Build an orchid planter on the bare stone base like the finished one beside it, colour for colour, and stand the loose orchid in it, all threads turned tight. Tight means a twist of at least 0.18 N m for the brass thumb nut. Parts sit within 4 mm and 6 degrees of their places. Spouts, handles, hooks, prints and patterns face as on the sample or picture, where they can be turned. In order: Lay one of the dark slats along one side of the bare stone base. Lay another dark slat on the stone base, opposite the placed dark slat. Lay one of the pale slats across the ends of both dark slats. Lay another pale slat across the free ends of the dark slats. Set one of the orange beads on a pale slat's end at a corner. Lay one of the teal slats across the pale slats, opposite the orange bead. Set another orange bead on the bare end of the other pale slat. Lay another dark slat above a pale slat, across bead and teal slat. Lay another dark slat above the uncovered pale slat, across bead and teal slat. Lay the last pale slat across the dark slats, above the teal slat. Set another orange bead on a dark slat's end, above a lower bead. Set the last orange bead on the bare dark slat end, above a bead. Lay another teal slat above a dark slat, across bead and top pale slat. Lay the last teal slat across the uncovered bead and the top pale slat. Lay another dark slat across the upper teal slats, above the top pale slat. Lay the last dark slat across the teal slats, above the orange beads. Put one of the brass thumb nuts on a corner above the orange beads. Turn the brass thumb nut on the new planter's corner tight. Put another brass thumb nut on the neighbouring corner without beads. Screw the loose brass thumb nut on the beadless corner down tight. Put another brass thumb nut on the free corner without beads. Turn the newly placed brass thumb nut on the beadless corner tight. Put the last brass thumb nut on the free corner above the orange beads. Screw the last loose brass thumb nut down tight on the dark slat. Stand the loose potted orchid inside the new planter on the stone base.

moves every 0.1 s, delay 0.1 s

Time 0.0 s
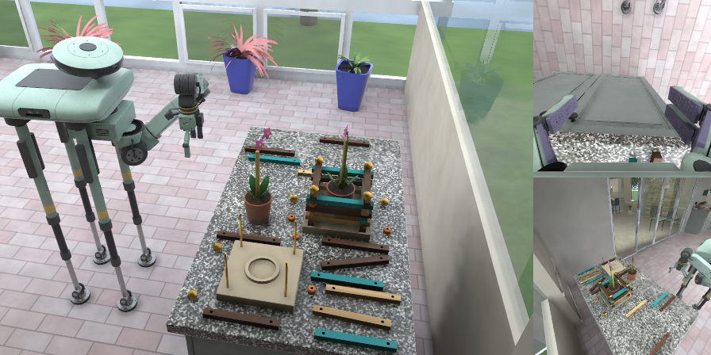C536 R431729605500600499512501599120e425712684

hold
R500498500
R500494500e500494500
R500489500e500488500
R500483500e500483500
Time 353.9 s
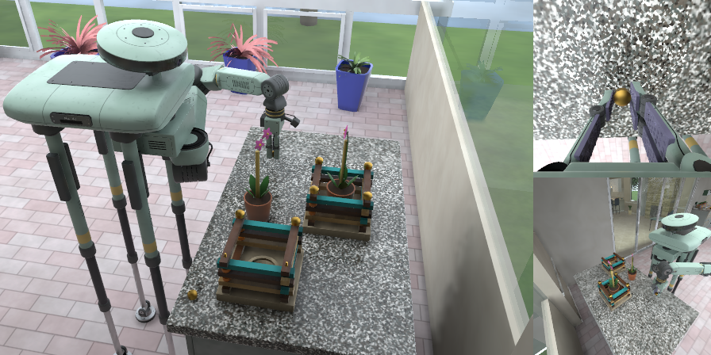C536 R505726594500600500477500403023e433683645

Re507513506
Re508513506
hold
hold
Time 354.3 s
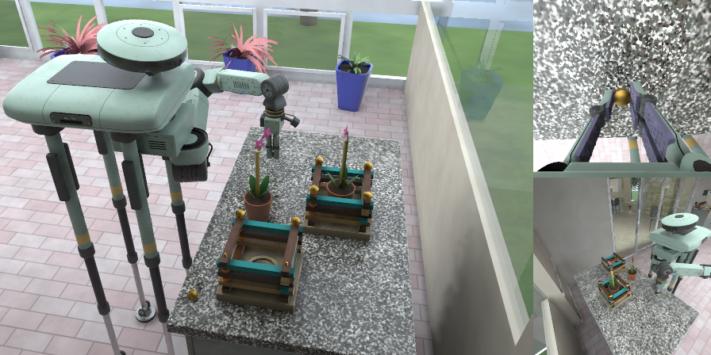C536 R505725594500600500477500403023e435687647

hold
B499498500
B496494500
B493489500
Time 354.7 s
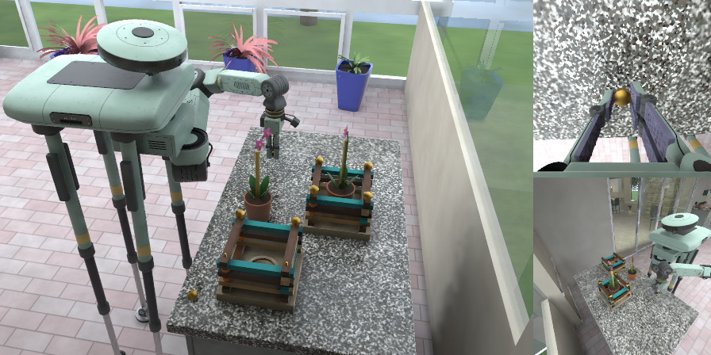C536 R505726594500600500476500403023e435687646

B490483500
B487478500
B484474500
B481470500
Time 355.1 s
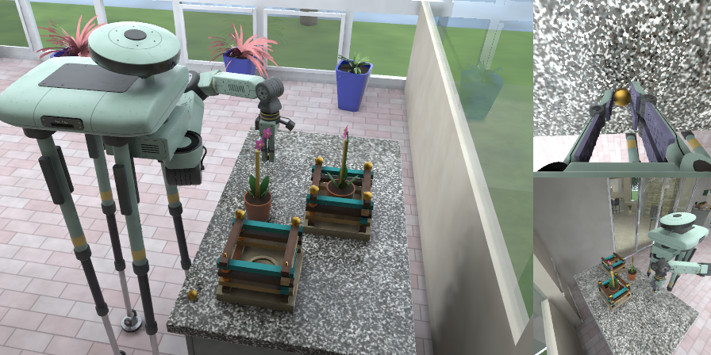C536 R500726588500600500477500403023e430687640

B479466501
B477463501
B476460500
B475459500
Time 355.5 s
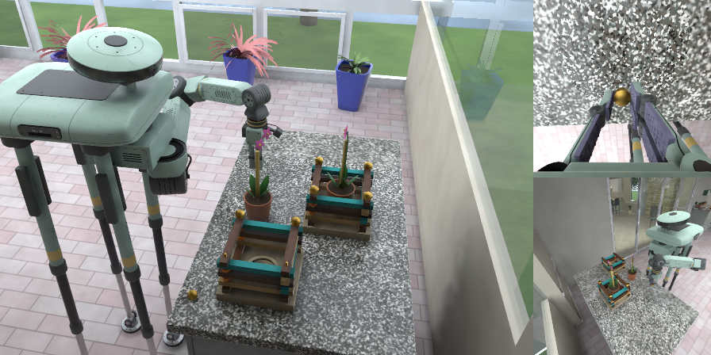C536 R490726577500600500477500403023e419687628

B474458500
B473457500
B474458500
B474458501
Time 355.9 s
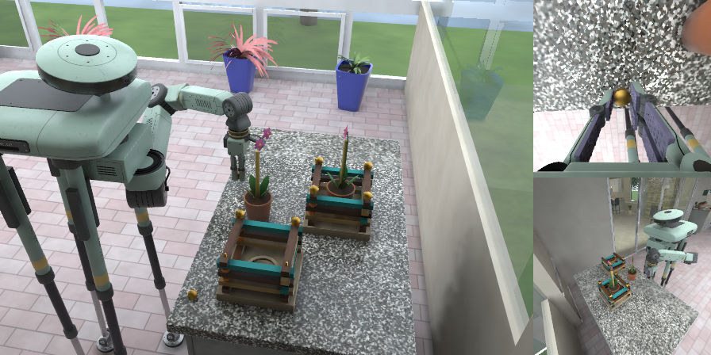C536 R474726559500600500477500403023e405687612

B476460501
B477462500
B479465500
B480468500
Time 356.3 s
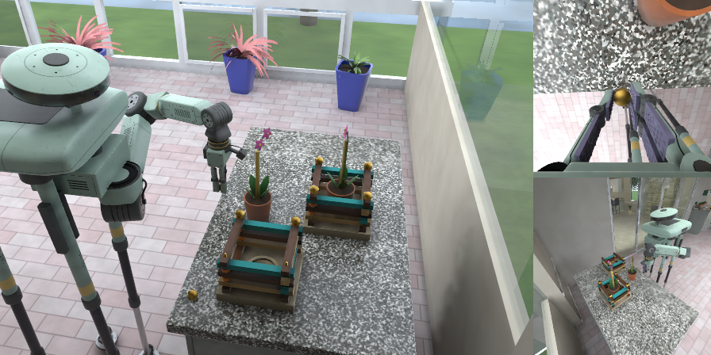C536 R461725543500600500477500403023e391687596

B483472500
B486477500
B488481500
B491486500
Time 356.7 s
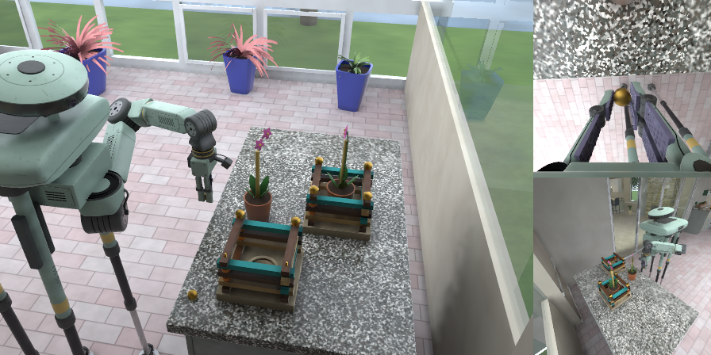C536 R452725533500600500477500403023e382687585

B495492500
hold
hold
hold
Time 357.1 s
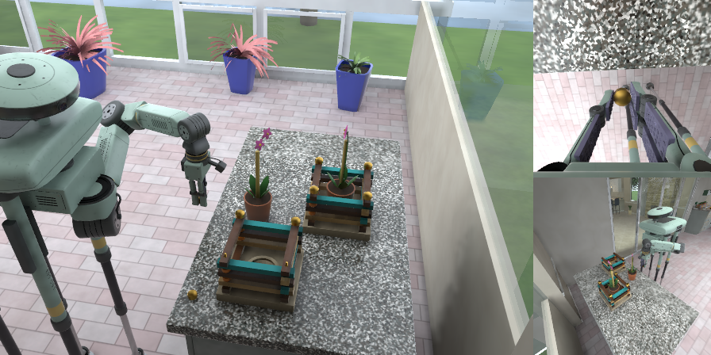C536 R448726529500600500477500403023e379687581

hold
hold
R503496494500497500500
R505492486500494500500
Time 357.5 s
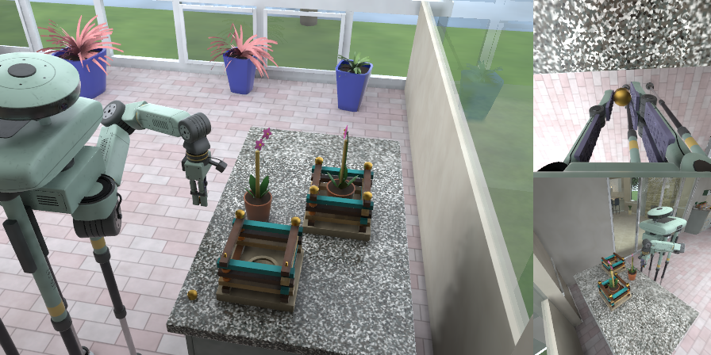C536 R449725529500600500477500403023e379687582

R509486477500491500500e519482493
R512482469500487500500e533487493
R515478463500484500500e547493493
R516475458500482500500e555496490
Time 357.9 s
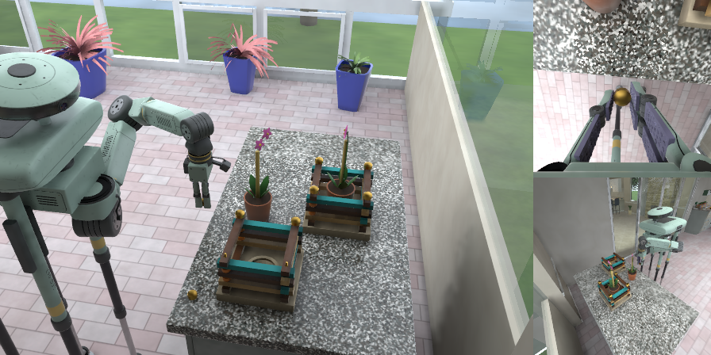C536 R452720520500600500490500400023e387681579

R517474457500481500500e558496485
R518475456500481500500e556493480
R519476455499480500500e551489474
R520478456499480499500e541483470
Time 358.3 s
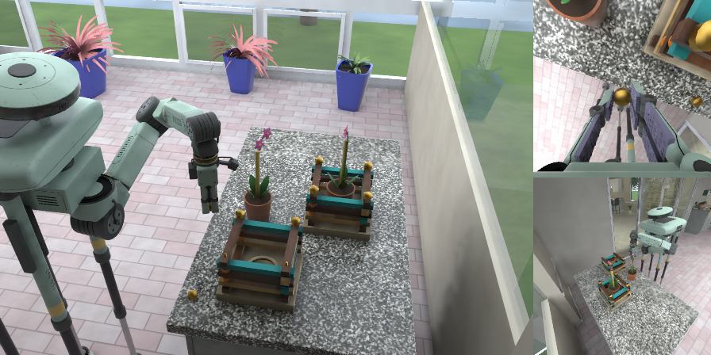C536 R459709501500600501518501402023e411679571

R523481456500479499500e534477466
R527485457500479499500e535481463
R531490458500478499500e539493464
R535494460499477499500e538497462
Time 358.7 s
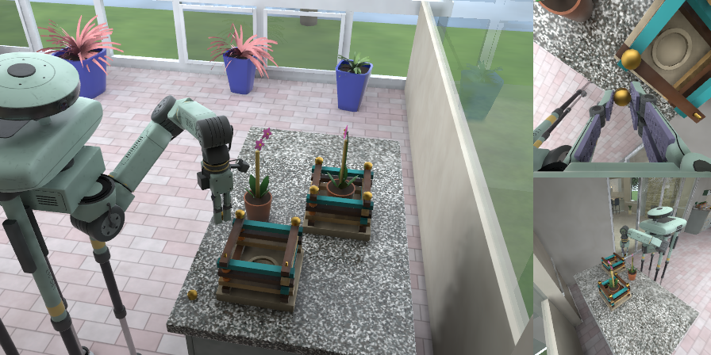C536 R468701482500600501546501411023e428670556

R538496461499477499500e537500461
R539498462500477499500e534501460
R539499463500477499500e529499458
R540500463500477499500e528505456
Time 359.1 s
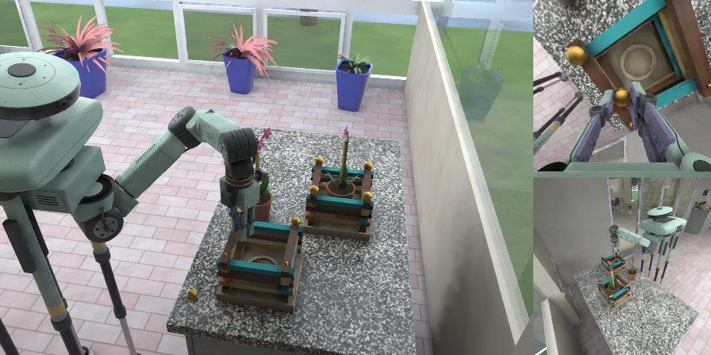C536 R483699464499600501573501432023e443670538

R539500463499478499500e525506455
R538500464499478499500e520502453
R536500467500479499500
R531500471500482498500
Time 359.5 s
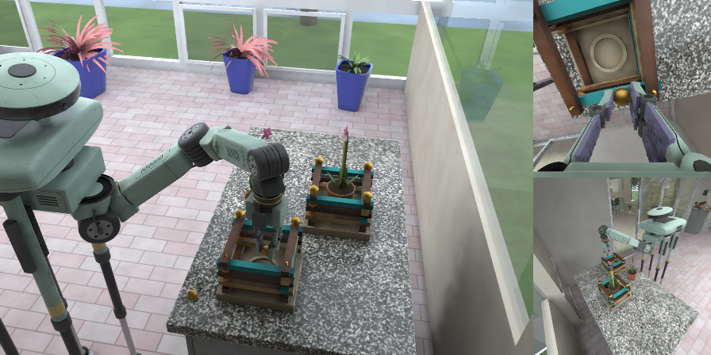C536 R500698445499600500593501463023e453671517

R524501479500487498500
R517500487500491499500
R510500494500495499500
R504501498500498499500
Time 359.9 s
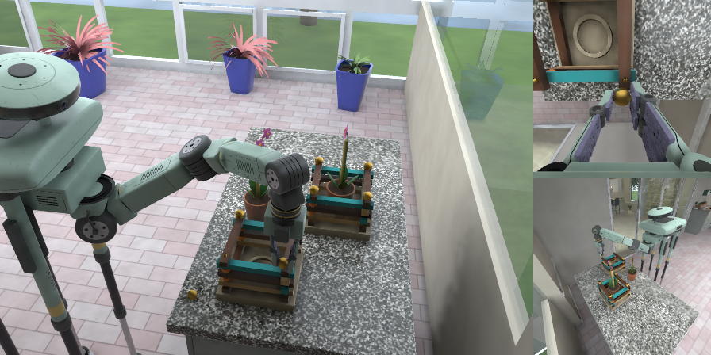C536 R509698437499600500598501481023e456671502

hold
R501500500
hold
hold
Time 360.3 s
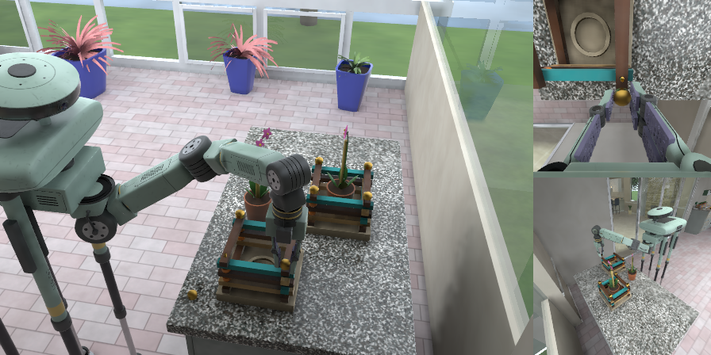C536 R510698436500600500598500481023e456671501

hold
hold
R500500501
R501500501
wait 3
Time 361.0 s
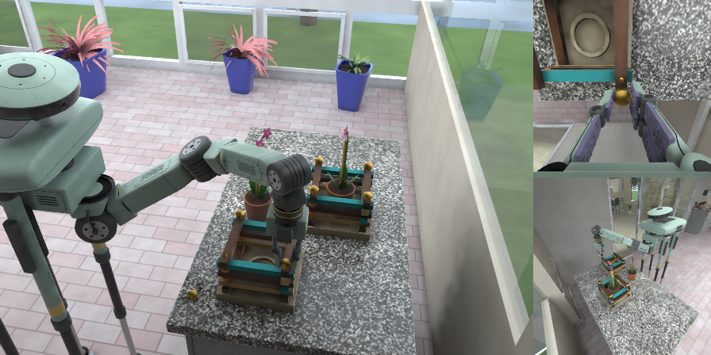C536 R510698437500600500598500481023e456672501

R501500507
R501501513
R501501513
R501502509
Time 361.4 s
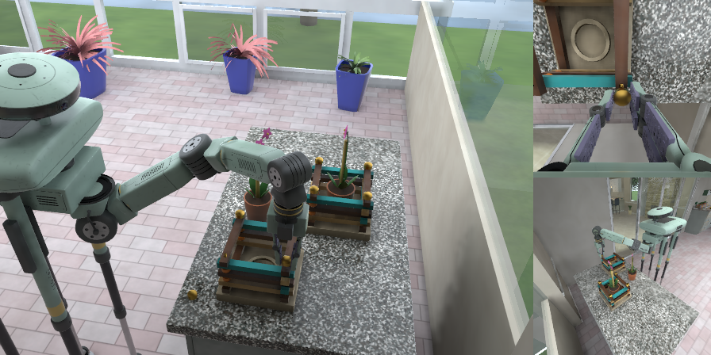C536 R510699440500600500598500481023e456671503

R501503504
R500505501
R500506500
R500505500
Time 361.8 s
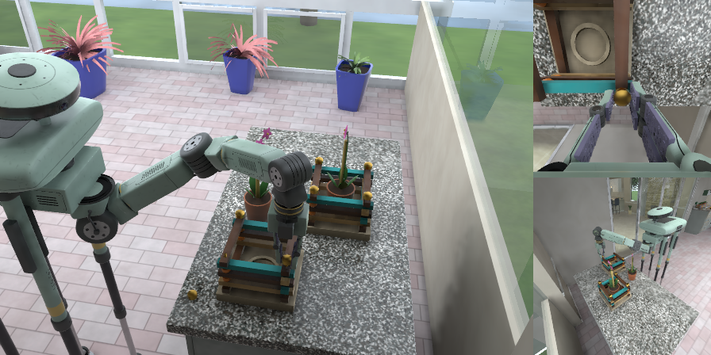C536 R511700442500600500598500481023e456672506

R500504500
R500503500
hold
R500503500500504501500
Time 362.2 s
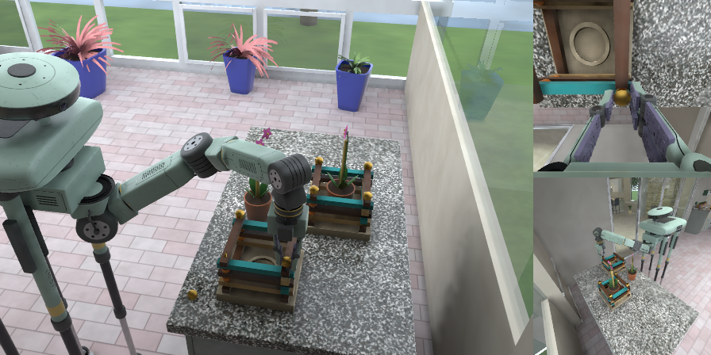C536 R511701442501600500598499481023e456672506

R500503500500522501500
R500503500500543501500
R500503500500553501500
R500503500500554501500
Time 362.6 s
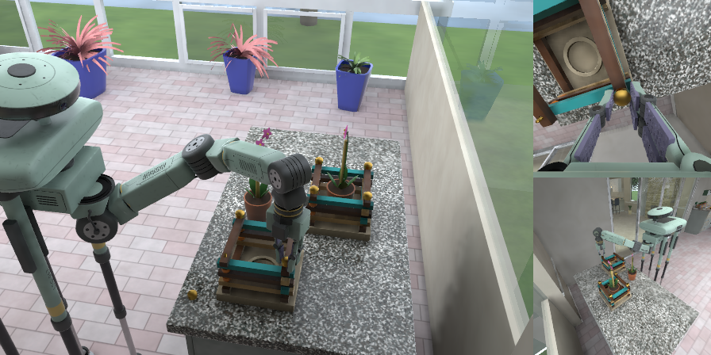C536 R511701442501600500587499451023e457674506

R500503500500555501500
R500503500500556501500
R500503500501557501500
R500503500501556500500
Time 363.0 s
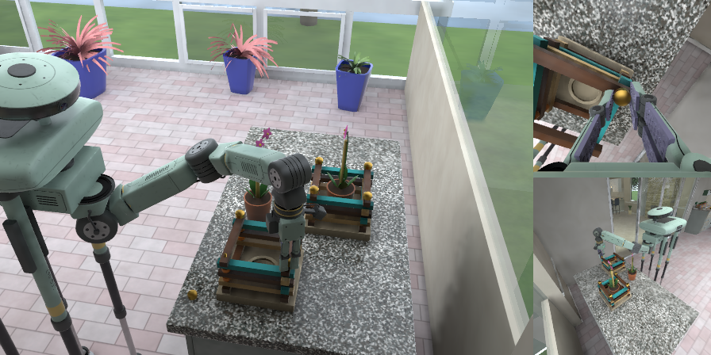C536 R511701442501600500515499401023e459677507

R500503500501556500500
R500503500501556500500
R500503500501556500500
R500503500501556500500
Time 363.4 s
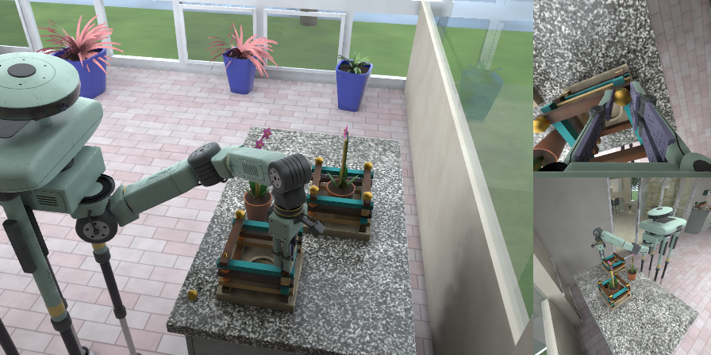C536 R511701442500600499439500421023e460680506

R500503500501556500500
R500503500501555500500
R500503500501555500500e500500500
R500503500501556500500
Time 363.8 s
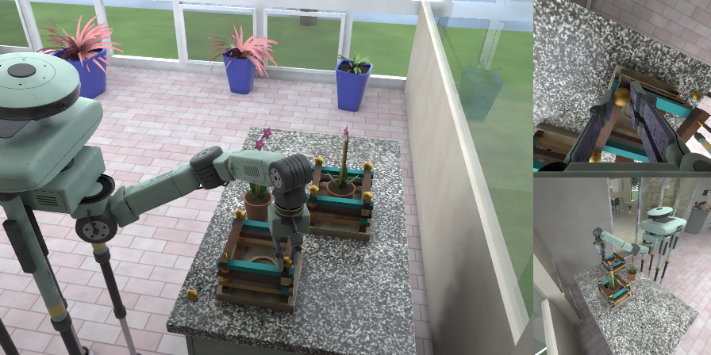C536 R511701442500600499400500491023e461682505

R500503500500556500500e500500501
R500503500500555500500
R500503500500556500500e500500501
R500503500500556500500
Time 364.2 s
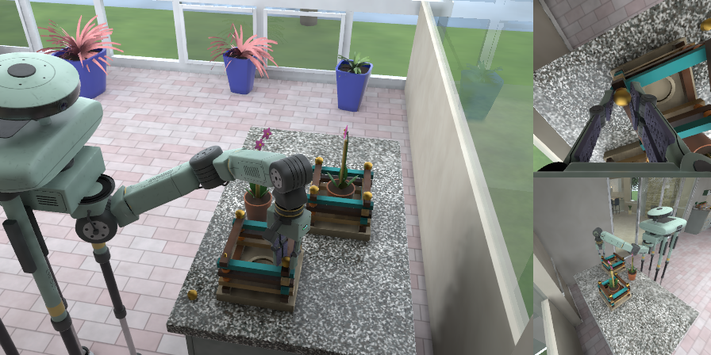C536 R511702442500600500426500567023e461681505

R500503500500555500500e500500501
R500503500500557500500
R500503500500555500500e500500501
R500503500500556500500
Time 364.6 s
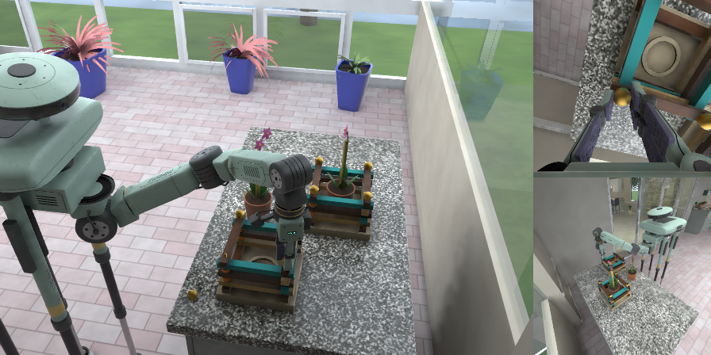C536 R511702442500600500487500599023e461681505

R500503500500556500500e500501502
R500503500500553500500
R500503500500534500500
hold
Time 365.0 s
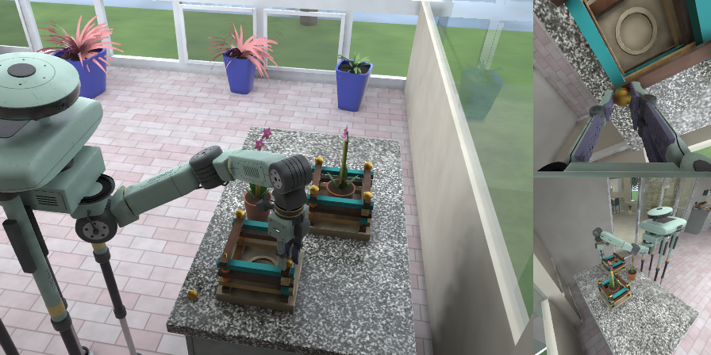C536 R511702442500600500562500578023e461681505

hold
hold
R500503500500496500510
R500503500500488500507
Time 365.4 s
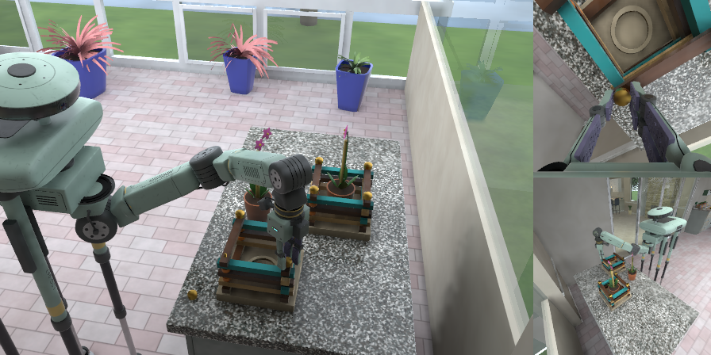C536 R511702442500600500569500572023e461681505

R500502500500470500500
R500500500500454500500
R500500500500446500500e495491502
R500500500500444500500
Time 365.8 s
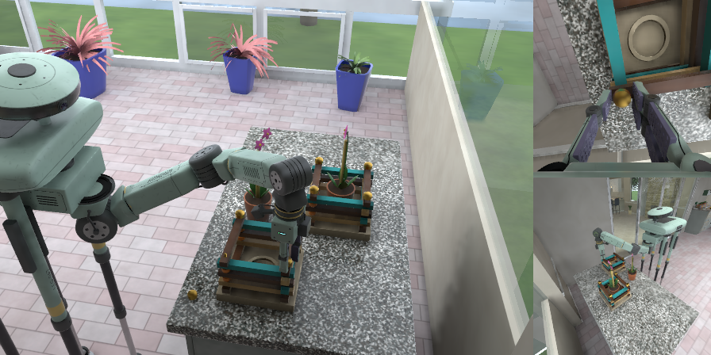C536 R511703442500600500526500597030e461681505

R500499500500445499500
R500500500500444500500
R500500500499444500500
R501500500500444500500
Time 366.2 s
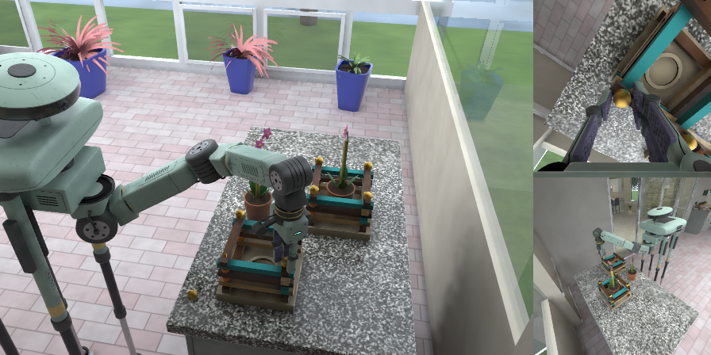C536 R510702442500600500455500590030e459677506

R500500501500444500500
R500500500500444500500
R500500500500444500500
R500500500500444500500
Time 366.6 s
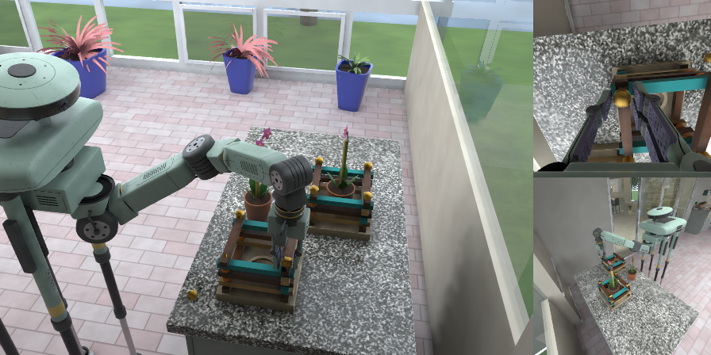C536 R511702442500600500402500517030e457674507

R500499500500444499500
R500500501500444500500e499498501
R500500501500444500500
R500501500500444500500e500501501
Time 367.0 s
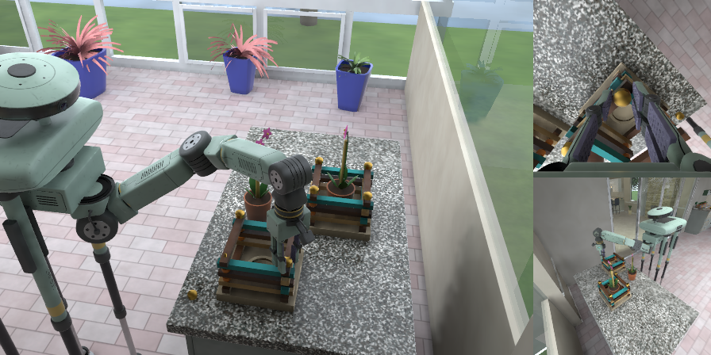C536 R511702442500600500414500448030e456671507

R499500500500445500500e501501500
R500500500500444500500e500500500
R500500500500445500500e502502500
R500500500500444500500
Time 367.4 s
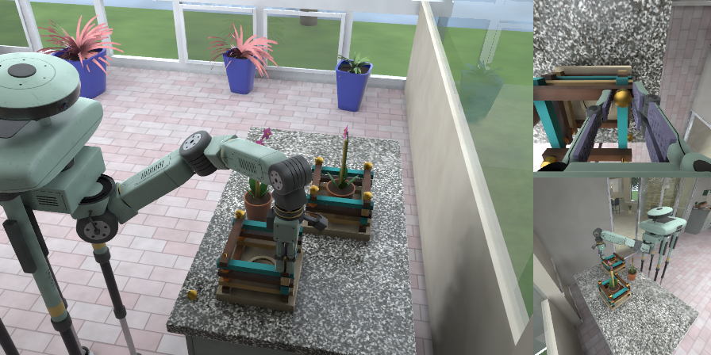C536 R511702442500600500480500402030e456671507

R500500500500444500500e500500499
R500499500500443500500e501501499
R500500499500444500500
R500500500501445500500e499498499
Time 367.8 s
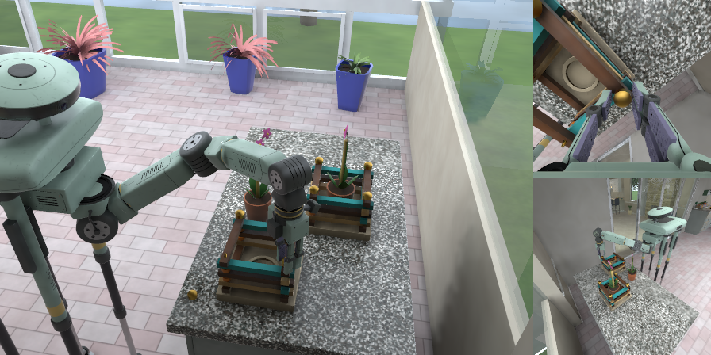C536 R511702442500600500568500427030e456672507

R499500500500445500500e501501500
R500500500500445500500
R501500500500443500500
R500500499500447500500
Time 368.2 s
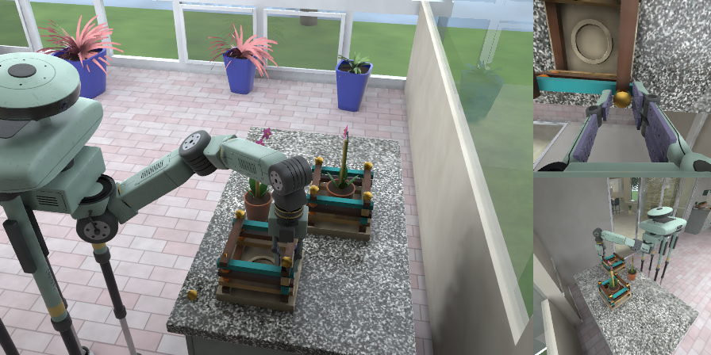C536 R511702442500600500600500500030e455671507

R500500500500468500500
R500500500
hold
hold
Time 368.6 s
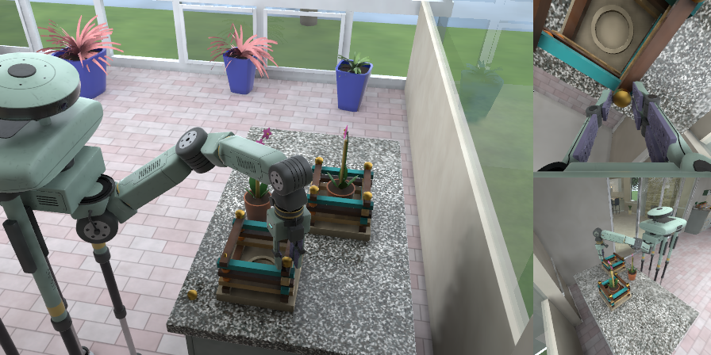C536 R511702442500600500592500538030e454668506

R500500500500505500491
R500500500500513500500
R500500500500530500500
R500501501500546500500
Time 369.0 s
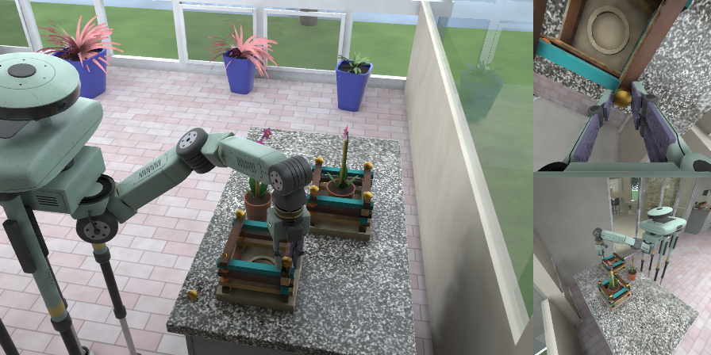C536 R511702441500600500595500530027e454669506

R500501501500553500500
R500501501500556500500
R500501500500556500497
R500501500500556500497
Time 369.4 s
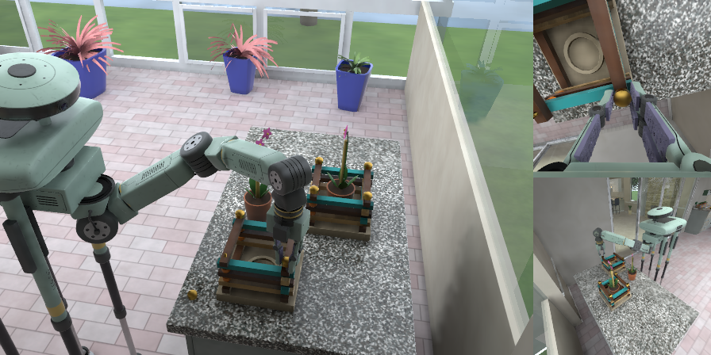C536 R510702442500600500585500448024e456672507

R500501500500555500500
R500501501500555500500
R500501501500557500500
R500501500500555500500
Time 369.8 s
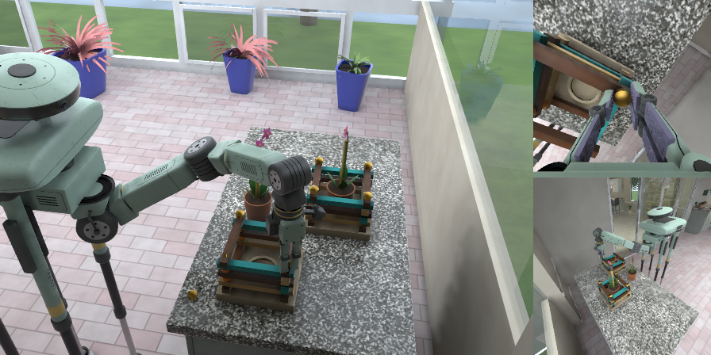C536 R510702442500600500529500404024e458676507

R500501500500556500500
R500501500500557500500
R500501500500556500500
R500501500500555500500
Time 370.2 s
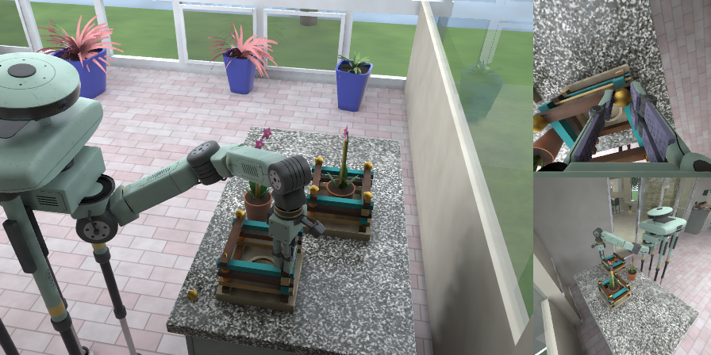C536 R511702442501600500440500420024e460679507

R500501500500555500500
R500501500500557500500
R500501500500556500500
R500501500501556500500e501501498
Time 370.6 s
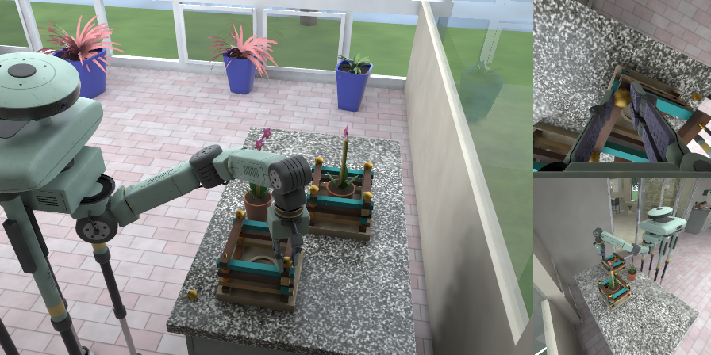C536 R511702442500600499402500479024e461681506

R500501500501555500500
R500501500500555500500e501499499
R500501500500556501500
R500500500500556500500e500499500
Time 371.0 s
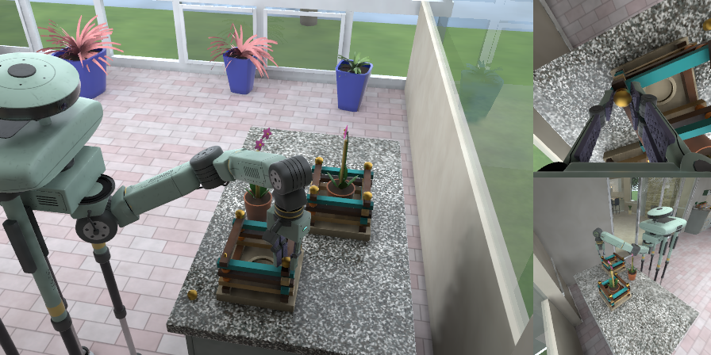C536 R511702442500600500425500566024e461682506

R500500500500555500500
R500500500500555500500e499498500
R500501500500557500500
R500501500500557500500e499499501
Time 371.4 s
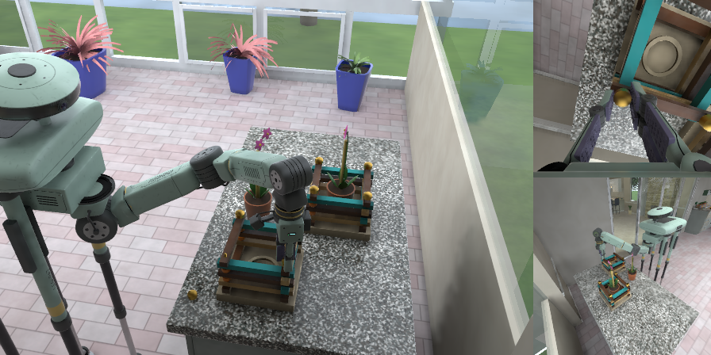C536 R511702442500600500498500600024e461682506

R500500500501555500500
R500500500501552500500e499500500
R500500500500533500500
R500500500500512500500
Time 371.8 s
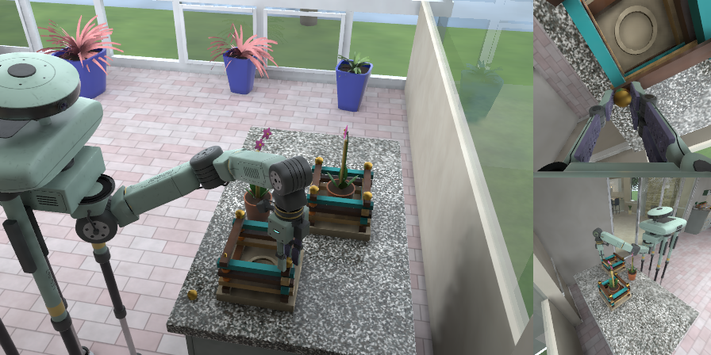C536 R511703441500600500564500577024e461682505

hold
hold
R500500500500495500507
R500500500500487500500
